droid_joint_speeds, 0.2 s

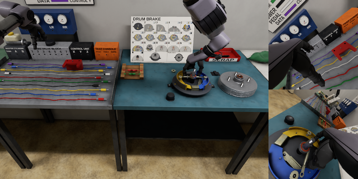R joints -3 44 61 86 -79 -115, 271 -518 67, 0 0 -100, 14 99 0, 42, tips 13 8 124, 24 86 126, 5 44 64, -12 42 57, -28 40 52. L joints -28 20 129 9 -63 14, 335 328 220, 0 0 -100, -100 0 0, 96, tips 15 12 123, 26 -105 124, 5 -106 125, -16 -106 122, -40 -102 103. Torso joints 706. Base. Camera -586 -227 635, 78 3 -63, 3 -100 -1

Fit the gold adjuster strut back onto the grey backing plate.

[0.00, 0.00, 0.00, 0.00, 0.00, 0.00, 0.48, 0.000, -0.094, 0.000, 0.010, 0.086, 0.001, 0.000, 0.000, 0.028, 0.000, -0.002, 0.020, 0.005, -0.011, 0.022, 0.00, 0.00, 0.00, 0.00, 0.00, 0.00, 0.00, 0.000, 0.000, 0.000, 0.000, 0.000, 0.000, 0.000, 0.000, 0.000, 0.000, 0.000, 0.000, 0.000, 0.000, 0.000, 0.000, 0.000, 0.000, 0.00]
